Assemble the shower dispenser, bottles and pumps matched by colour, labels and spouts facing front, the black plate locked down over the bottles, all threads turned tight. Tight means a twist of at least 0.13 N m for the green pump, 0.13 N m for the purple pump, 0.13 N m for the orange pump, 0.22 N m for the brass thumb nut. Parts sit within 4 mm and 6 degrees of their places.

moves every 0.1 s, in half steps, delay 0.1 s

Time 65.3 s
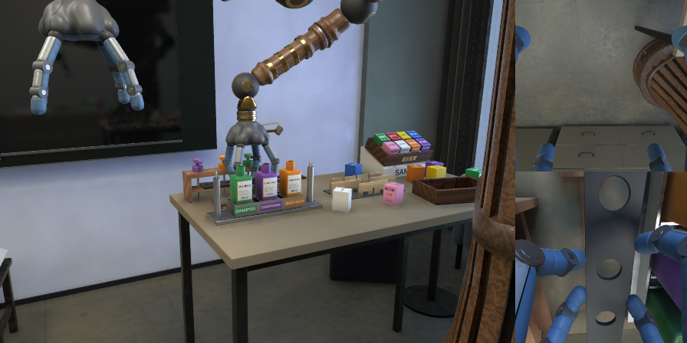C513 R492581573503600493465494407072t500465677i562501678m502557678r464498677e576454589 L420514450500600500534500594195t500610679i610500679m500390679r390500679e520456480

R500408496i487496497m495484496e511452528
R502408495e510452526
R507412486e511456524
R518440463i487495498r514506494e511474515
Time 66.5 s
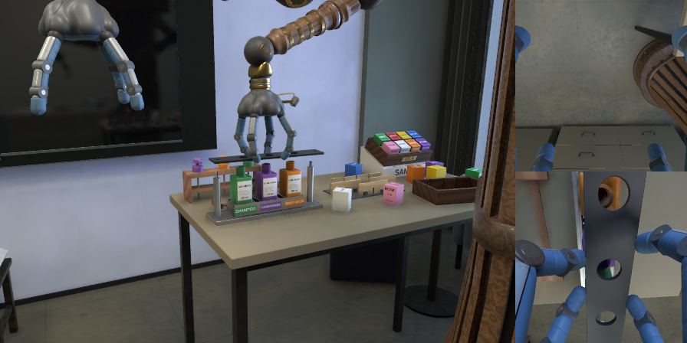C513 R503560550504600493466494406072t500465677i562501678m502557678r464499678e584443597 L420514450500600500534500594195t500610679i610500679m500390679r390500679e520456480

Ri487494498m493483496r514508495e496502497
hold
hold
R499502498500498500500
R496506502m492483496r514508494
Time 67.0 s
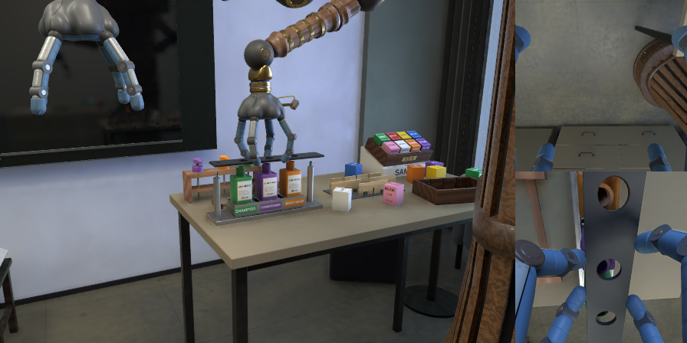C513 R503562550504600492466494406072t500465678i562501678m502557678r464499678e584444596 L420514450500600500534500594195t500610679i610500679m500390679r390500679e520456480

R493508503499496498500
R493506503
R496506500500498500500
R499506498
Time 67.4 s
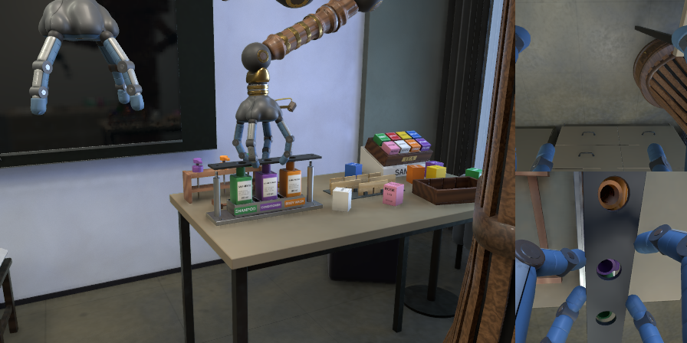C513 R502564551505600492468494405073t500465678i562501678m502557678r464499678e582445596 L420514450500600500534500594195t500610679i610500679m500390679r390500679e520456480

R501506497i488493498m491483496r515509494
R501504497
hold
hold
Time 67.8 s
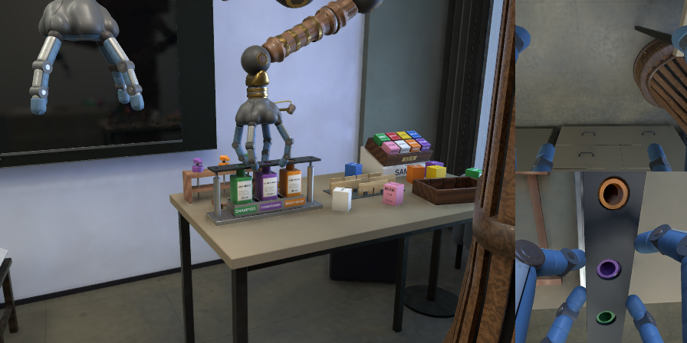C513 R501565551505600492469494405073t500465678i562500678m502557678r464499678e582446595 L420513450500600500534500594195t500610679i610500679m500390679r390500679e520456480

hold
R499500498
R499504498
R500504496
R501504497t500508496m490483495r515510493
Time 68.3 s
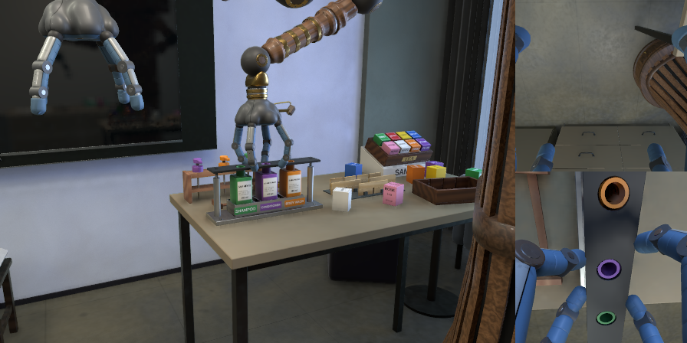C513 R501566551505600492469494405073t500465678i562500678m502557678r464499678e581446595 L420514450500600500534500594195t500610679i610500679m500390679r390500679e520456480

hold
R501498497
hold
hold
R501502497
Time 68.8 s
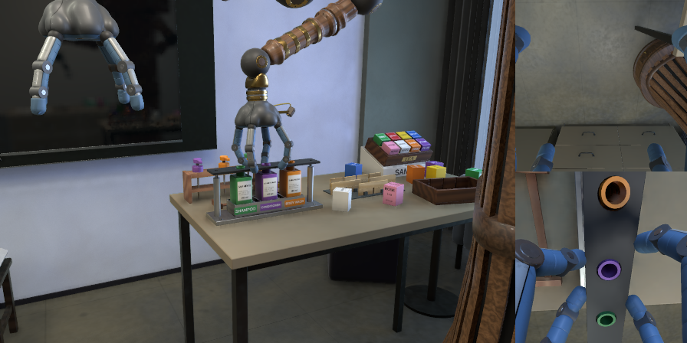C513 R501567551505600492469494405073t500465677i562500678m501557678r464499678e581447594 L420514450500600500534500594195t500610679i610500679m500390679r390500679e520456480

R501506497
R501510497t500508497i488492497
R501512497
R503510496498500501500
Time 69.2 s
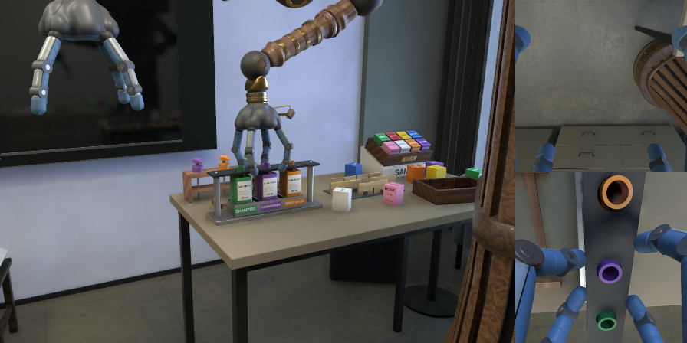C513 R501569551505600492469494405073t500464677i562500678m502557678r464499678e581448594 L420514450500600500534500594195t500610679i610500679m500390679r390500679e520456480

R503508496
hold
R500500496
hold
hold
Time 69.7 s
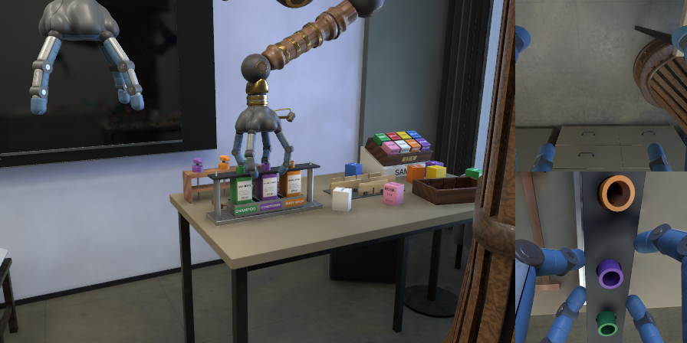C513 R501571551504600491469493405073t500464678i562500678m502557678r464499678e581449593 L420513450500600500534500594195t500610679i610500679m500390679r390500679e520456480

R501498497
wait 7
Ri489496498m492484496r515508494
Rt500504499i495497500m496492499r507504498
Rt500499500i500499500m500500501r500501500
Ri501499500m500501500r499500500
Rt500498500i501499500m499501500r498500500
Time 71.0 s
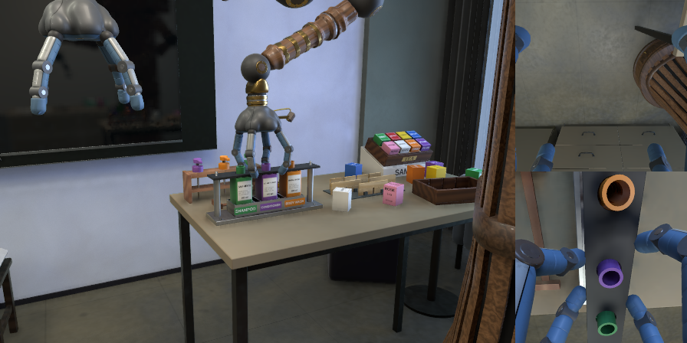C513 R501571551504600491469493405074t500464678i563500678m502558679r464498678e581449593 L420514450500600500534500594195t500610679i610500679m500390679r390500679e520456480

Rt500498500i502499500m499502500r498501500
Rt500497500i503499500m499503500r496501500
Rt500484500i510499500m498510499r484502500
Rt500482501m498509500r480502501
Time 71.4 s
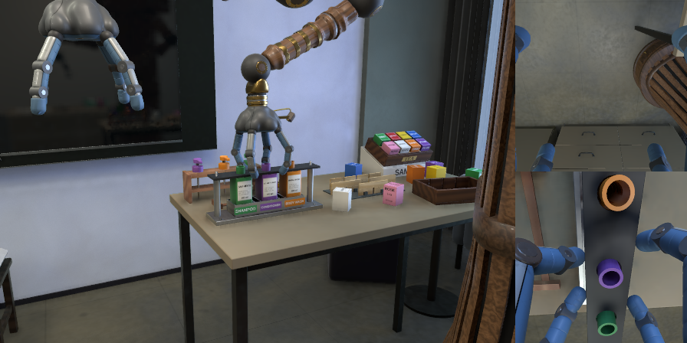C513 R501571551504600491469493405079t500461678i565500678m502560679r461498678e581449593 L420514450500600500534500594195t500610679i610500679m500390679r390500679e520456480

Rt500487500i505500500m498505500r486501500
Rt500495500i500500501m499500500r494500500
Rt500499500i497500500m500497500r499500500
Ri496500500m500496500
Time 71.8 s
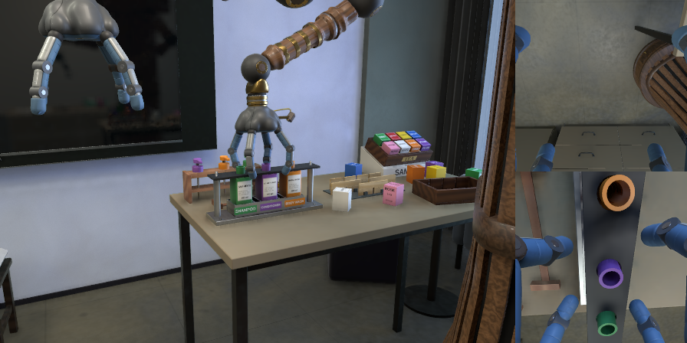C513 R501571551504600491469493405103t500444678i572500679m500567678r444500679e581449593 L420514450500600500534500594195t500610679i610500679m500390679r390500679e520456480

Ri495500500m500495500
Ri495500500m500495500
Ri495500500m500495500
Ri495500500m500495500
Ri495500500
Ri495500500m500496500
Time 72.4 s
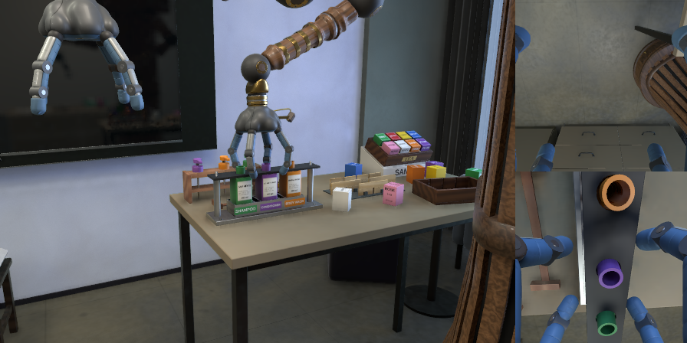C513 R501571551504600491469493405096t500444678i564500679m500560679r444500679e581449593 L420514450500600500534500594195t500610679i610500679m500390679r390500679e520456480

hold
R501494497m500497500
R501480497i497501500m500497500
R502460499503504501500t500494500i503501500m499503500r494500500
R504434498508514503500t500489500i510500500m499511500r489500500
